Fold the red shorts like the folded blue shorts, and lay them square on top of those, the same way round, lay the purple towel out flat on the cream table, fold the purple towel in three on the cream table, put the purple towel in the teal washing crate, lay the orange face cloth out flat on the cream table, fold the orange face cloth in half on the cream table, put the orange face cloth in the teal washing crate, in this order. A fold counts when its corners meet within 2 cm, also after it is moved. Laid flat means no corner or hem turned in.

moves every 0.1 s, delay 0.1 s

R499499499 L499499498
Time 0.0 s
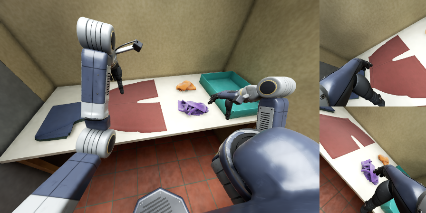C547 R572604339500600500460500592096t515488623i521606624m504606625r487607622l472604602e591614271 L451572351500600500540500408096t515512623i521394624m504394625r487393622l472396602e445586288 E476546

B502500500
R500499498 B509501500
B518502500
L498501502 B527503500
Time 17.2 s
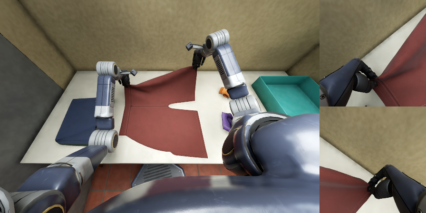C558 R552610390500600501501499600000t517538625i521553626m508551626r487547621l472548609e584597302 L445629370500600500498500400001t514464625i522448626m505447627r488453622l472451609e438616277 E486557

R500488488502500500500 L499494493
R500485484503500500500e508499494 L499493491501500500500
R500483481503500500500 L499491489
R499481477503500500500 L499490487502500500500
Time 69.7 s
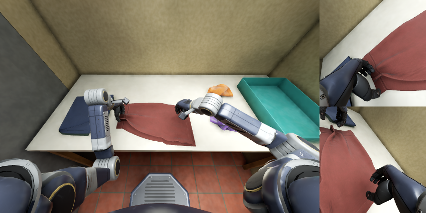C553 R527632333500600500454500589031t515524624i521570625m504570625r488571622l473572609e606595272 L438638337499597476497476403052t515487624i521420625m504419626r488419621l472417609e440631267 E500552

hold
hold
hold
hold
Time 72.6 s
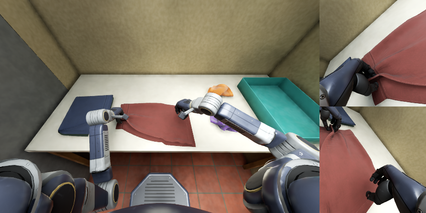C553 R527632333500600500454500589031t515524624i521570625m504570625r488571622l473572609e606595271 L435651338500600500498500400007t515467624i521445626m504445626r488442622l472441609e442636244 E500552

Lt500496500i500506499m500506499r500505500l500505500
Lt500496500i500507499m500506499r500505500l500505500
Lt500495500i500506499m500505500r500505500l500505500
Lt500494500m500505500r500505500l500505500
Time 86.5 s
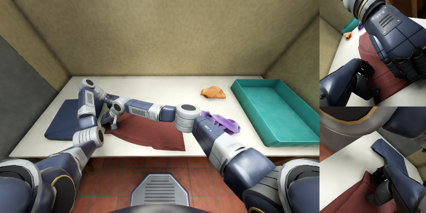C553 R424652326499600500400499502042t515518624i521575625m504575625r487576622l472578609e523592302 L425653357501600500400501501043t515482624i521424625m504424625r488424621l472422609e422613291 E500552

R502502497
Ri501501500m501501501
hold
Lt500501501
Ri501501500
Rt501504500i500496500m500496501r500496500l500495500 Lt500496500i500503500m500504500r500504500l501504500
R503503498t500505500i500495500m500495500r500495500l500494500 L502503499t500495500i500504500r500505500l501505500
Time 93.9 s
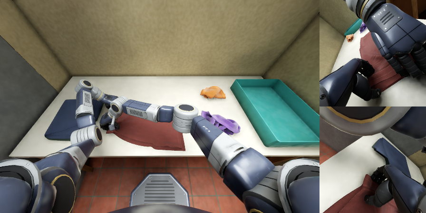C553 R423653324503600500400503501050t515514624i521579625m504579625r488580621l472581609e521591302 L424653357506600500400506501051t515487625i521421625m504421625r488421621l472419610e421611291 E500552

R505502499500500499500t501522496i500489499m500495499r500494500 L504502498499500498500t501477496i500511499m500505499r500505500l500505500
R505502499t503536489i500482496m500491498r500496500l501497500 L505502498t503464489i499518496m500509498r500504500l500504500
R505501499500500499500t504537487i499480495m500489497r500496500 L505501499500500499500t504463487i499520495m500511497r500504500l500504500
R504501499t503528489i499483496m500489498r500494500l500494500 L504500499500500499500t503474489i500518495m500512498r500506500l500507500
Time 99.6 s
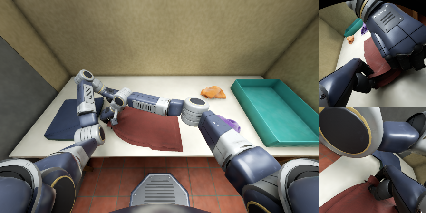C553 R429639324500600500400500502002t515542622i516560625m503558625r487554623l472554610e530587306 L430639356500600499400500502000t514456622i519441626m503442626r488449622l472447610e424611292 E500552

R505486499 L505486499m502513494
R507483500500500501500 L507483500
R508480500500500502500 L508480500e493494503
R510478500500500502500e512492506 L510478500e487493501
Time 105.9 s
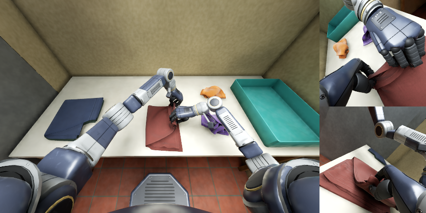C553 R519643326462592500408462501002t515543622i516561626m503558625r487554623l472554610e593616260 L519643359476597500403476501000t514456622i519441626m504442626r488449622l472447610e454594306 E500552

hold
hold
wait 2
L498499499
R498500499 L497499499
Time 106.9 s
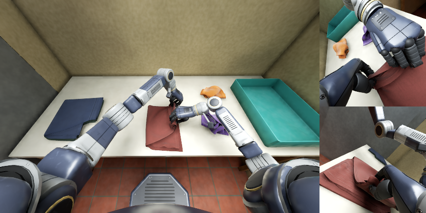C553 R518643327462592500408462501002t515543622i516561626m503558625r487554623l472554610e592616260 L519643359476597500403476501000t514456622i519441626m504442626r488449622l472447610e454595306 E500552

R500499499500500501500
R501500499 L501500499
R502502499 L502501499
R504503499 L504502499
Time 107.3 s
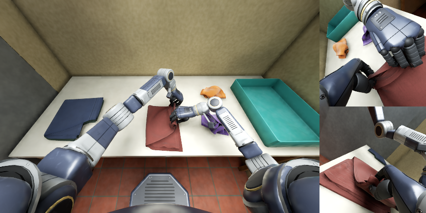C553 R519643327461592500408461501002t515543622i516561626m503558625r487554623l472554610e592617260 L519643359476597500403476501000t514456622i519441626m504442626r488449622l472447610e455594306 E500552

R507504499501500501500 L506504499
R509506499 L508505499
R510507499500501502500 L510506499
R510507499 L510507499
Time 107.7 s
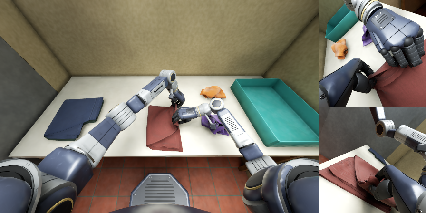C553 R523646327459591501409459501002t515543622i516561626m503558625r487554623l472554610e592618257 L523646359476597500403476501000t514456622i519441626m504442626r488449622l472447610e459593306 E500552

R510507499500500501500 L510507499
R510507499500500501500 L509505499
R508505499500500501500e502498499 L507504499
R505504499 L505503499
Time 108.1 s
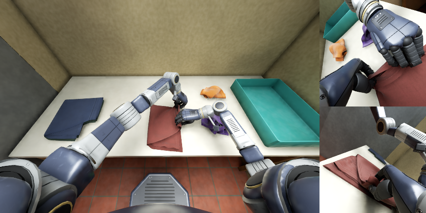C553 R527649327457590501410457501002t515543622i516561626m503558625r487554623l472554610e592618256 L527649359476597500403476502000t514456622i519441626m504442626r488449622l472447610e463592305 E500552

R504503499500500500500 L504502499
L501501499
hold
L499500499
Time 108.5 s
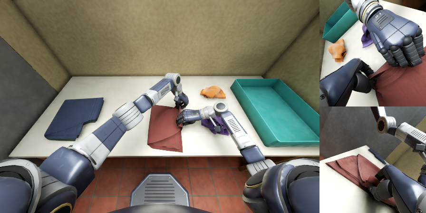C553 R528650327457590501410457501002t515543622i516561626m503559625r487554623l472554610e592618256 L529650359476597500403476501000t514456622i519441626m504442626r488449622l472447610e465591305 E500552

hold
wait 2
R500500499500500497500t505529485i504477491 L499499499500500498500t506471484i501522490m501512494
R500500500500500494500t503515493i504486495m501496498r500504500l499506500 L499499499500500497500t504485493i501512495m500504497r499494500l499494500
R500500499500500493500t500493500i504501498m501506499r501508499l499513500 L500499499500500496500t502507501i502497499m500493499r499486500l499486500
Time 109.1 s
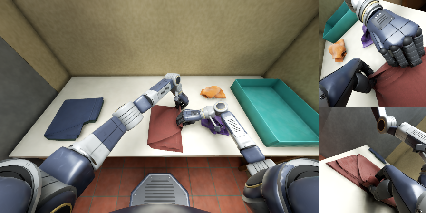C553 R529650327460591501409460501002t516543622i518561626m503559625r487554623l472554610e593617257 L529650359477597500403477501000t514456622i518441626m504442626r488449622l472447610e464592305 E500552

R500500499500500493500t498481502i502509499m501512500r501512499l500516500 L501499500500500495500t501520503i503489500m500487500r500483500l500485500
R501499499500500493500t498479503i502511500m501512500r501509499l500510500 L501499499500500495500t500523503i502488500m500488500r501489499l501486500
R501498499500500494500t499481502i501510501r500512499l501508499 L501499499500500495500t500521502i501489500m500492500r500492500l501491500
R501499499500500494500t500493500i500504500m500502500r500507500 L502499498500500495500t500514500i500496500m500498500
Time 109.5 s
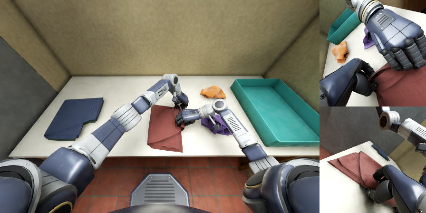C553 R530650327469595500405469501031t515524624i521570625m504570625r488566621l472570610e595615258 L530650359484599500401484502030t515475624i521430626m504430626r488433621l472430610e462594304 E500552

R502499499500500493500t500500499i499500500 L502500498500500496500t500509499i499500500
R502499499500500493500t500503500i500499500l500501500 L502499499500500496500t500504499i500502500
R503499499500500493500i500499500 L503499499500500495500t500501500
R504499499501500493500t500504500i500499500m500499500r500494500l500495500e507491506 L503499499501500495500t500498500
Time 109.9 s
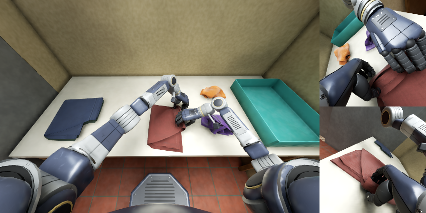C553 R531650327479598500402479501035t515522624i521572625m504571625r488572621l472573609e597613260 L532650359491600500400491502041t515485624i521429625m504429626r487429622l472427610e461596304 E500552

R503499499501500493500t500508499i500496500m500498500 L503499499501500495500t500495501
R504499499500500492500t501509498i500495499m500497499l500495500 L504500499500500494500t500494501
R505499499500500491500t500505499r500497500l500497500 L505500498500500494500t499495500
R506500499500500491500t500501500m500498500r500497500l500497500 L506500498500500494500t499496500
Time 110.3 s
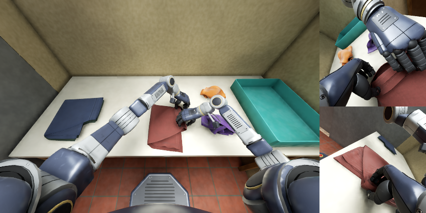C553 R534650327491600500400491501025t515529623i521568625m504569625r488567622l472568609e599609262 L534650359499600500400499501036t516480625i521429625m504429626r487429622l472427610e460598303 E500552

R506500498500500491500t500498500i500500501 L507500498500500493500
R507500498500500490500t500498501 L508500498500500494500t500498500
R508500499500500491500r500499500l500499500 L508500498500500494500
R509500499500500493500m500499500r500499500l500499500 L509500499500500495500t500498500
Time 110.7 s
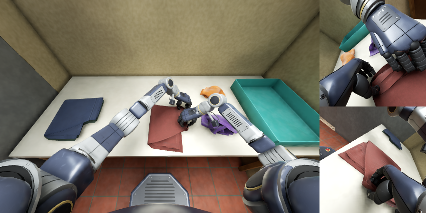C553 R538650326507600500400507501026t515527624i521568626m504568625r488564621l472566609e601605265 L539650359510600500400510502034t515478625i521429625m504429626r487429622l472427610e461600302 E500552

R510499499500500495500r500498500l500498500 L511500498500500497500
R513499499500500497500i500499499 L514499498500500498500
R516500498500500498500m500499500 L515499498t500498499
R515500498500500498500t500495500i500503499m500504500r500509500l500509500 L514499498501500499500
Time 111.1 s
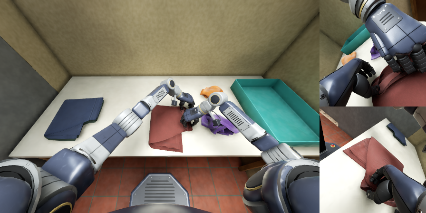C553 R545650326512599500401512501025t515527624i521567625m504567625r488562621l472564609e603604264 L545650358513599499401513501033t515477625i521429625m504429626r487429622l472427610e466597302 E500552

R513500499500500498500i500505500m500505500e505494498 L513499498501500498500
R509499499500500498500 L509499498t499500500
R504498498i501503500m500501500 L504498498500500499500t499501500
R501495497i501502500 L501495497
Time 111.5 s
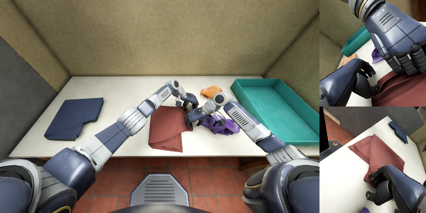C553 R549650326514599500401514501034t515523624i521572625m504572625r488571622l472573609e604602263 L549650358514599500401514502032t515476624i521429625m504429626r487429622l472427610e469595301 E500552

R500491496500500501500i501501500 L499491497t500501500
R499486495500500502500i500500501 L498486496
R499483494500500502500i499498500 L498482494
R499480493500500502500i499498500 L498479494
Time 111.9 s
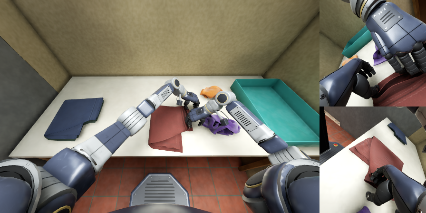C553 R549646324512599500401512501035t515522624i522573625m504571625r488571622l472573609e606601261 L550646357515599500401515502033t515477624i521429625m504429626r487429622l472427610e467596301 E500552

R499479493500500502500 L498479494
R500487496i500499500 L499487496
R500495498 L499496498
R499499499 L499499499
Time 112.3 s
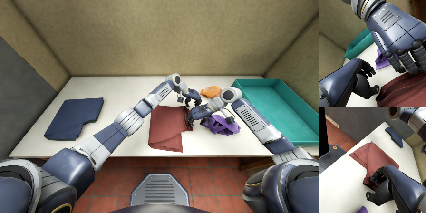C553 R549639322510599500401510501034t515522624i521571625m504571625r488571622l472573609e607600261 L549639356515599500401515501033t515477624i521429625m504429626r487429622l472427610e465597302 E500552

hold
L498499499t500505501i500496500m500496500r500495500l500496500
R497499499500500499500 L493498497
R494498500500500498500 L486498496t500504500
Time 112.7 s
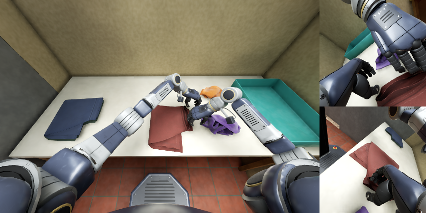C553 R549639322510599500401510501034t515522624i521571625m504571625r488571622l472573609e607600261 L549639355515599500401515501037t515479624i521427625m504427626r487427622l472425610e464598302 E500552

R491497500500500497500 L478498495500500501500e480509500
R490497500501500496500 L472498493500500502500
R488498500501500495500 L467497491500500502500
R487498501500500494500e498491517 L463497490500500502500
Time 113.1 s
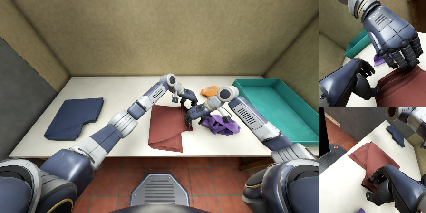C553 R545638323517599500401517501034t515522624i521571625m504571625r488571622l472573609e606599265 L537638353513599500401513501041t515481624i521425625m504425626r487424622l472423610e453604301 E500552

R487498501500500493500 L459498488500500503500
R486498501500500492500 L456499487499500504500
R487499500500500493500 L458500485499500504500
R489501500500500495500 L462502484500501503500
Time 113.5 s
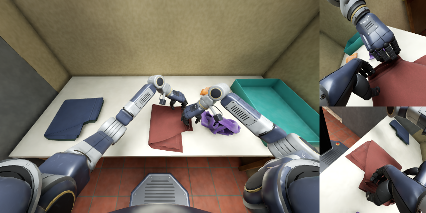C553 R541638324526596500404526501034t515522624i521571625m504571625r488571622l472573609e604594274 L520638349508600500400508501041t515482624i521425625m504425626r487424622l472423610e441612295 E500552

R492506500500500497500 L464507483500501503500
R494511501 L468513483499500504500
R496513500 L478516487499500503500
R497514499 L489517493500500502500
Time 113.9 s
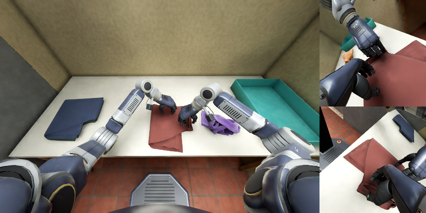C553 R538641324530595499405530501034t515522624i521571625m504571625r488571622l472573609e602596276 L506642342504600500400504501041t515482624i521425625m504425626r487424622l472423610e434618288 E500552

R499515499 L496516496
R500514500 L499514498500500501500
R499512499 L499511499
R499510499e500501499 L500509500
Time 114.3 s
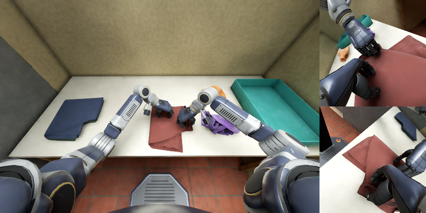C553 R537648324530595499405530501034t515522624i521571625m504571625r488571622l472573609e601599274 L504649341502600500400502501041t515482624i521425625m504425626r487424622l472423610e433620285 E500552

R500508499 L500507499
R500505499 L499505499
R500502499
R500501499
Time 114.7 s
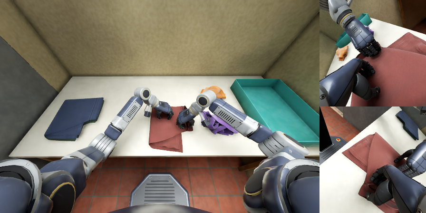C553 R537651325530595499405530501034t515522624i521571625m504571625r488571622l472573609e601599274 L504652341502600500400502501042t515482624i521425625m504425625r487424622l472423610e433621285 E500552

hold
Lt501500501i500499500
hold
R502500499m500500501 L500502499
R504500499 Lm500500499
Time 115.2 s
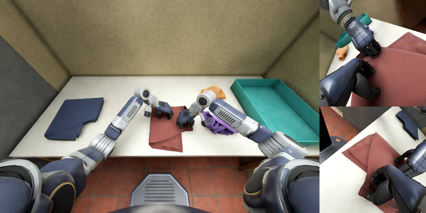C553 R538651325530596499404530501034t515522624i521571625m504571625r488571622l472573609e601599274 L504652341502600500400502501042t515482625i521425625m504425625r487424622l472423610e434621285 E500552

R507500499
R509501499i501501501
R511501499 Lt501500499i499500500
R513501499
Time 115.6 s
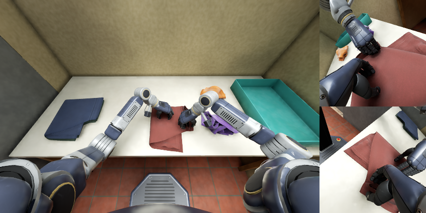C553 R541651324529596500404529501035t515522624i521573626m504572626r488571622l472573609e603599272 L504652341502600500400502501042t515481625i521424625m504425625r487424622l472423610e434621285 E500552

R516501499i500498500
R517502499i500496499 Lm500500501
R517502499i500494499 Li500501500
R516502499i500493499m499499499
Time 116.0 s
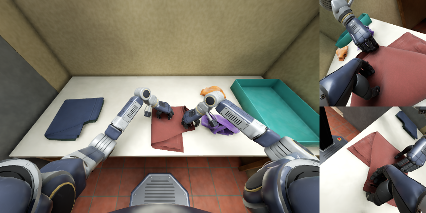C553 R546651324528596500404528501036t515522624i521575626m504572626r488571622l472573609e605599268 L504652341502600500400502501041t516480624i520424625m504424625r487424622l472423610e434621285 E500552

R515502499i500493499m499498499 Lt499502501
R513502499 Li501502500
R511502500i500497499 Lt499503501
R509501500m501499500
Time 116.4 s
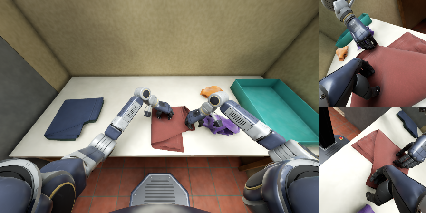C553 R551651324529596500404529501032t515522624i521568625m503571625r488572622l472573609e606599266 L504652341502600500400502501041t516480624i521424625m504425625r487424622l472423610e433621285 E500552

R507496501 Li500502500
R506492503i499501500
R502488506i500502501e502490508 Lt499503500
R497485508i500503501
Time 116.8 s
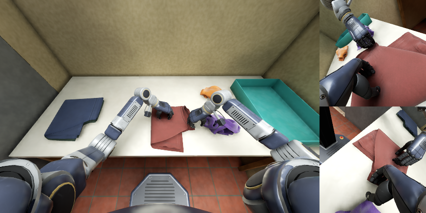C553 R554648326530596499405530501032t515522624i521569625m504570625r488572622l472573609e607597267 L504652341502600500400502501041t516481624i521426625m504425625r487424622l472423610e433621285 E500552

R493484511m500501500
R491485512
R491487511
R491489510 Lt498503500
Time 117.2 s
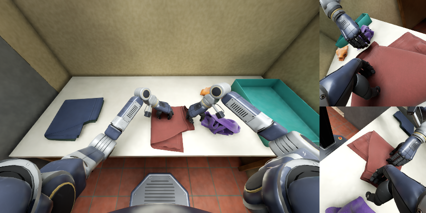C553 R551642331530595499405530501034t515522624i521571625m504571625r488572622l472573609e605593273 L504652341502600500400502501041t516481624i521426625m504425625r487424622l472423610e433621285 E500552

R492491508
R494494506 Lt498503501
R497497503
Li501500500
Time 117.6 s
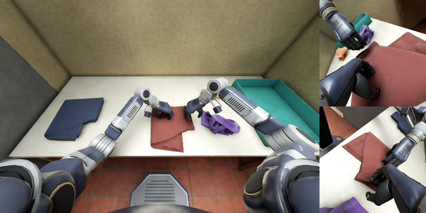C553 R548639334530595499405530501034t515522624i521571625m504571625r488572622l472573609e604592277 L504652341502600500400502501041t515481625i521426625m504425625r487424622l472423610e433621285 E500552

R499499499 Li500499500m499499500
Lt498504500
R499499500 Lm499498501
R496499505
R492499511
R488499517 Lt499504500m500499500
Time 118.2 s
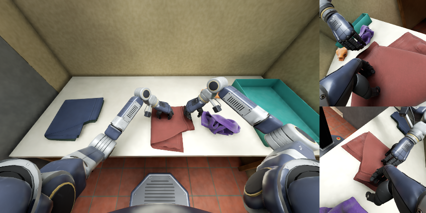C553 R547639336530595499405530501034t515522624i521571625m504571625r488572622l472573609e602591280 L504652341502600500400502501041t515481625i521425625m503425626r487424622l472423610e433621285 E500552

R485499522
R483499526e482491525 Lm501499500
R483500529e480489526 Lt499504500
R484506531
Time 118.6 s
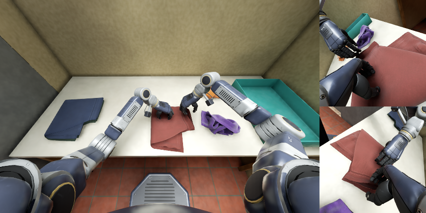C553 R540639348530595499405530501034t515522624i521571625m504571625r488572622l472573609e595587290 L504652341502600500400502501041t515481624i521425625m504425625r487424622l472423610e433621285 E500552

R487512530
R492517520
R496519508
R499517501
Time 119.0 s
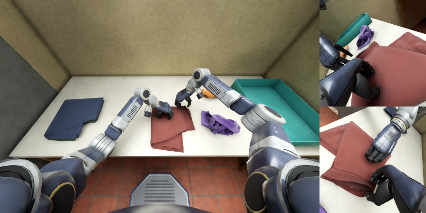C553 R537645357530595499405530501034t515522624i521571625m504571625r488572622l472573609e587589296 L504652341502600500400502501042t515481624i521425625m504425625r487424622l472423610e434621285 E500552

R500513499
R500510499
R499507499
R499503499 Li500499500
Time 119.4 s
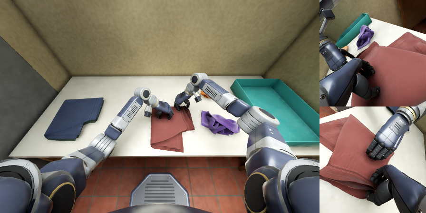C553 R537651358530595499405530501034t515522624i521570625m504571625r488571621l472573609e586591296 L504652341502600500400502501042t515482624i521425625m504425625r487424622l472423610e433621285 E500552

hold
Ri500501500
Rm500500501
Ri500502500
R502501499
R505501499r499500500
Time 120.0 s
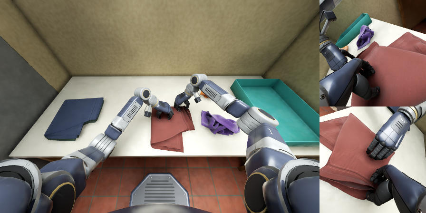C553 R537651358530596500404530501034t515522624i521571625m504571626r488571621l472573609e586591296 L504652341502600500400502501042t515482624i521425625m504425625r487424622l472423610e434621285 E500552

R508500499
R511501499 Lm499499500
R513501500
R515501500e506497497
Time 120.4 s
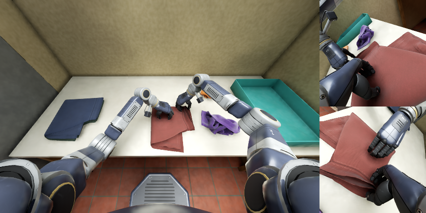C553 R541651358529596500404529501035t515522624i521573625m504572626r487572621l472573609e587591294 L504652341502600500400502501042t515481624i521425625m503424625r487424622l472423610e434621285 E500552

R517501500r501500500
R518501500 Lm500501500
R518501500i499496500
R518502500i499493500m500499499 Lm501502500
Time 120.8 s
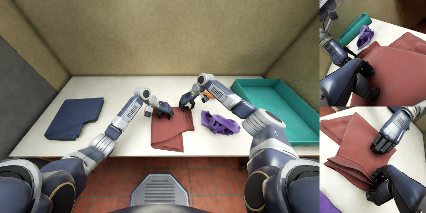C553 R547650358528596500404528501038t515522624i521579626m504572626r488572621l472573609e590591293 L504651341503600501400503501042t514481624i521424625m503424625r487424622l472423610e434621285 E500552

R518503500i499490499
R517503500i499487499 Li500501501m501502500
R514503500i499486499 Lt501505501
R513502500i499484498 Lt502505501i501502500
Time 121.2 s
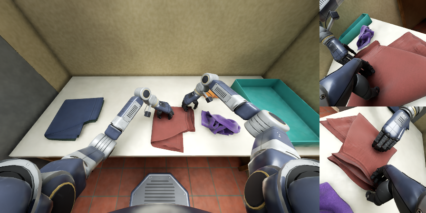C553 R551650358528596499404528501038t515522624i521579627m504571625r488572621l472573609e592591291 L504651341503600501400503501041t513480624i521423626m504425625r487424622l472423610e434621285 E500552

R512497498i499483497 Lt503506501i501503500
R510491495i499483497 Li500503499
R502486490i500496499 Lt503506500i500503499
R497484484i500506501e511494493
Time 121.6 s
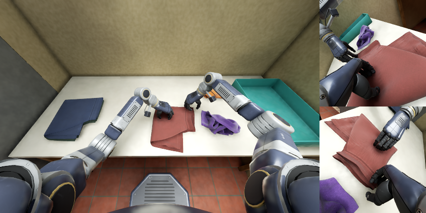C553 R554647355529596499404529501029t515522624i520562624m504571625r488572621l472573609e594590289 L504651341502600500400502501041t514482625i521425625m504426625r487424622l472423610e433621285 E500552

R494484479i501509501
R492486478i501507501
R491488478 Lm499498500
R491490480 Lt502504501
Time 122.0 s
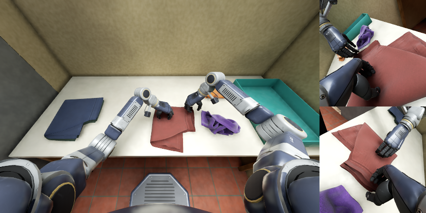C553 R551641346530595500405530501033t515522624i521570625m504571625r488572621l472573609e599589284 L504652341502600500400502501041t515483624i521426625m504426625r487424622l472423610e433621285 E500552

R493492484 Li499500500
R495494488
R496496493 Lt502503500
R498499497 Lm500498501
